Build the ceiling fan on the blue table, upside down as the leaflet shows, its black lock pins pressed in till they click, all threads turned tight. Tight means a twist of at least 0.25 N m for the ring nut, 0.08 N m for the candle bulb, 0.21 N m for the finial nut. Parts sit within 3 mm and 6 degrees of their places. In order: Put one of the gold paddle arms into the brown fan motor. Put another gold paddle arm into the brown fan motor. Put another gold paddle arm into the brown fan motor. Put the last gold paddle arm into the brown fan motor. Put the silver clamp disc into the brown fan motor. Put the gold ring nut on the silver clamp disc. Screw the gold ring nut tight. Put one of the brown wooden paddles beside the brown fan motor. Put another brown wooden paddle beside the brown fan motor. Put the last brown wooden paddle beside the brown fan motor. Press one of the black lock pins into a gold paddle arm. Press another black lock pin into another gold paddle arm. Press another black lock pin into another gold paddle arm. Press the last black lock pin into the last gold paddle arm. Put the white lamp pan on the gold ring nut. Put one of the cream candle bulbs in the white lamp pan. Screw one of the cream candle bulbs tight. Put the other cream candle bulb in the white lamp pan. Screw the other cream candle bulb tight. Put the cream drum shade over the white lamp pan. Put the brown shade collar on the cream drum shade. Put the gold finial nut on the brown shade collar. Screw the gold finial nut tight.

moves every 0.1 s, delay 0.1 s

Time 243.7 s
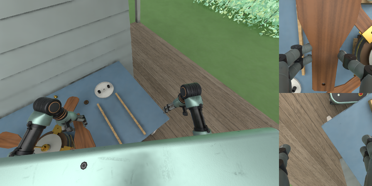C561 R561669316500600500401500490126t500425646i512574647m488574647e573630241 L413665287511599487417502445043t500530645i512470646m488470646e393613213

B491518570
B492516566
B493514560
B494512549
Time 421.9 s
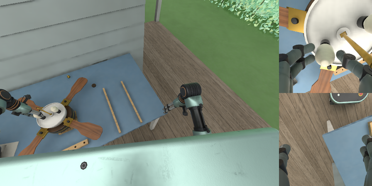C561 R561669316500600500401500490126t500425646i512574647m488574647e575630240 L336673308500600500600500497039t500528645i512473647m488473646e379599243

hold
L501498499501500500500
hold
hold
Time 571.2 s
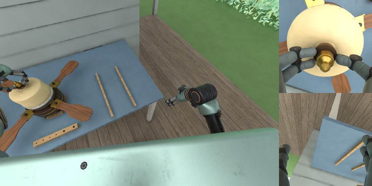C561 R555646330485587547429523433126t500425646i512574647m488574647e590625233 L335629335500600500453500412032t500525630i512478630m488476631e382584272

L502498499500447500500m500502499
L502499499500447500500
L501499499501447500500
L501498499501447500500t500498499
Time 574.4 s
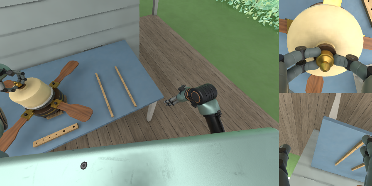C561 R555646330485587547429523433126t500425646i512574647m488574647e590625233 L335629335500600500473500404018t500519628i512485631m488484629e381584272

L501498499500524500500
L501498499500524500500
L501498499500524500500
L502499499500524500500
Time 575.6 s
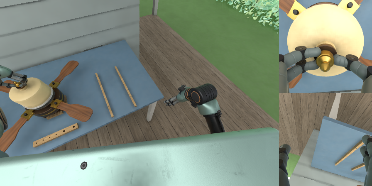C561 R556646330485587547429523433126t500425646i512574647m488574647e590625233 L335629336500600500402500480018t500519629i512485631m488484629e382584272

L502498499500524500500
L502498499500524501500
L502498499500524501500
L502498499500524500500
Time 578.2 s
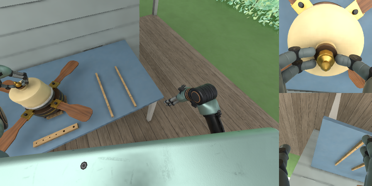C561 R555646330485587547429523433126t500425646i512574647m488574647e590625233 L335629336500600500423500436031t500524630i512476630m488477630e382584272

L501499499500450500500
L501499499500450500500
L501498499501455500500
L501498499501471500500
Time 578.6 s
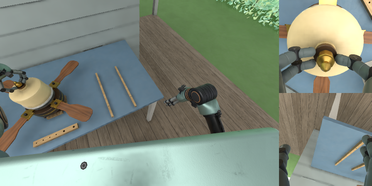C561 R555646330485587547429523433126t500425646i512574647m488574647e590625233 L335629336500600500487500401031t500524630i512476630m488477630e382584272

L501499498500489500500
hold
hold
L502498500t500496500i500504500m500504500
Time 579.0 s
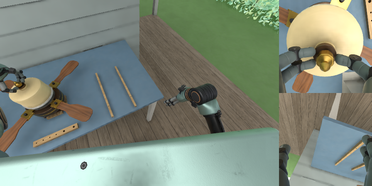C561 R555646330485587547429523433126t500425646i512574647m488574647e590625233 L335629335500600500504500400031t500524630i512476630m488477630e381584272

L502498500500501500500t500495500i500505500m500505500
hold
L501498499500502500500t500502499i500505500m500505500
Lt500502499i500505500m500505500
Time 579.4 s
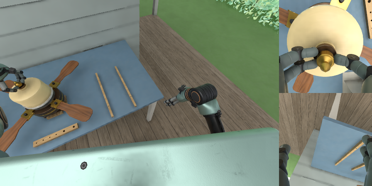C560 R555646330485587547429523433126t500425646i512574647m488574647e590625233 L335629336500600500502500400024t500522630i512481630m488481630e382584273

L501499499500503500500m500500501
L501499499500511500500i500505500m500499500
L501499498500520500500t500492497i500504498m500506497
L501498498501523500500t500484493i500509495m500512494
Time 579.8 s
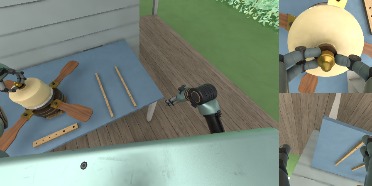C561 R555646330485587547429523433126t500425646i512574647m488574647e590625233 L335629336500600500486500401021t500522629i512485631m488483630e382583272

L501498498501524500500t500483491i500512493m500514493
L501498499500525501500t500488494i500509495m500510495
L501498499500525501500t500487494i500511495m500512495
L501498500500524500500
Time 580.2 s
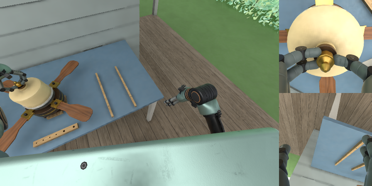C561 R555646330485587547429523433126t500425646i512574647m488574647e590625233 L335629336500600500451500413018t500520629i512485630m488484630e382584272

L501498500500525500500t500487493
L501498499500525500500t500486492i500512494m500513494
L501498499500525500500t500484491i500513493m500514493
L501498499500525500500
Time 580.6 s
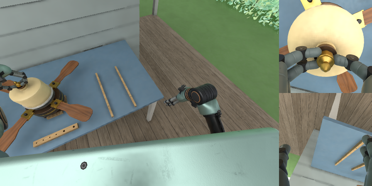C561 R555646330485587547429523433126t500425646i512574647m488574647e590625233 L335629336500600500423500437018t500520629i512486630m488485630e382584272

L501498500500525500500t500487493i500511494m500512494
L501498500500524500500t500485491i500512493m500513493
L501498500500524500500t500483490i500514492m500515492
L501498500500525500500t500481489i500515491m500516491
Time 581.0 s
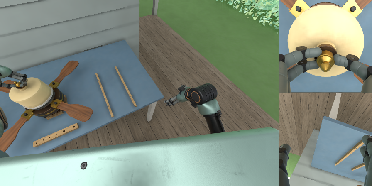C560 R555646330485587547429523433126t500425646i512574647m488574647e590625233 L335629336500600500405500469017t500520629i512486630m488485630e382584273

L501498500500525501500
L501498500500524501500
L501498500500524500500
L502498500500525500500
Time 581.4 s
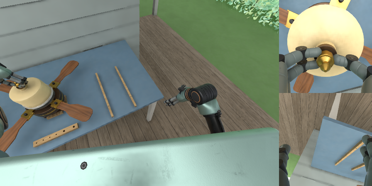C560 R555646330485587547429523433126t500425646i512574647m488574647e590625233 L335629336500600500400500506017t500519629i512486630m488485630e382584273

L502498500500524500500
L502498500500524500500
L502498500500525500500
L502498500500525500500
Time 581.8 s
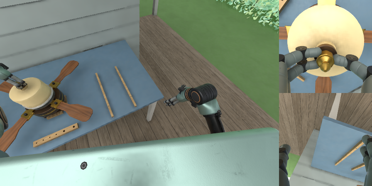C560 R556646330485587547429523433126t500425646i512574647m488574647e590625233 L335629336500600500410500543017t500519629i512486630m488485630e382584272

L502498500500522500500
L502498500500514500500
hold
hold
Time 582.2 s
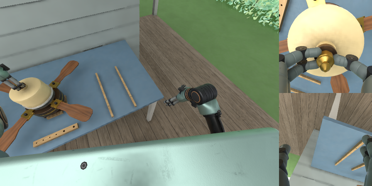C561 R555646330485587547429523433126t500425646i512574647m488574647e590625233 L335629336500600500421500561017t500519629i512486630m488485630e382584273

Lt500486492i500512494m500513494
L502498500501499500500t500495498i500504498m500505498
L502498500501498500500t500501500i500499500m500499500
L502498500500494500500t500502500i500498500m500498500
L502499500500476500500t500503499i500497499m500497499
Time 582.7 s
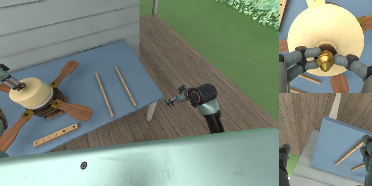C560 R555646330485587547429523433126t500425646i512574647m488574647e590625233 L335629336500600500420500560021t500521630i512484631m488483631e382584272

L502499499500456500500t500504499i500497499m500497499
L501499499500448500500t500505500i500493500m500494500
L501498498500446500500t500503500m500496500
L501498498500446500500t500500501i500496500
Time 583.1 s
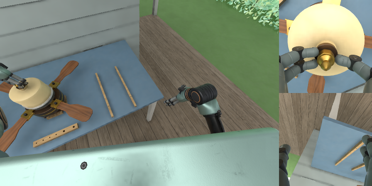C561 R555646330485587547429523433126t500425646i512574647m488574647e590625233 L335629336500600500400500499030t500526629i512479630m488478630e381584272

L501499498500447500500i500499500m500499500
L501499499500446500500
L501499499500447500500t500499500
L501498499500447500500
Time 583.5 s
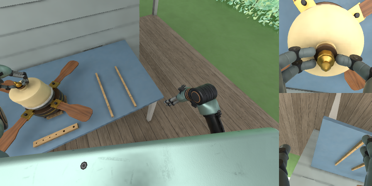C561 R555646330485587547429523433126t500425646i512574647m488574647e590625233 L335629336500600500431500427032t500525630i512476630m488477630e382584272

L502498499500447500500
L502498499500446500500
L501499499501446500500
L501499499501446500500
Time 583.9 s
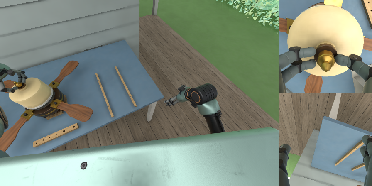C561 R555646330485587547429523433126t500425646i512574647m488574647e590625233 L335629336500600500504500400031t500525629i512476630m488477630e382584272

L501499498500445500500
L501498498500447500500
L501498499500446500500
L501499499500447500500
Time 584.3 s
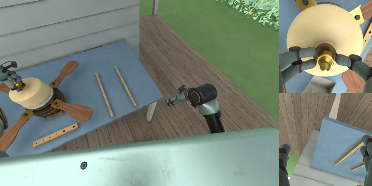C561 R555646330485587547429523433126t500425646i512574647m488574647e590625233 L335629336500600500576500435031t500525629i512476630m488477630e382584272

L501499499500447500500
L501498499500447500500
L501498499500447500500
L501499499500445501500
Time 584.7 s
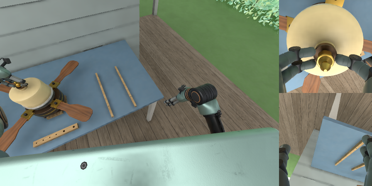C561 R555646330485587547429523433126t500425646i512574647m488574647e590625233 L335629336500600500600500509031t500525629i512476630m488477630e382583273

L501499499500446501500
L502498499501447500500
L501498499501446500500
L501499498500447500500
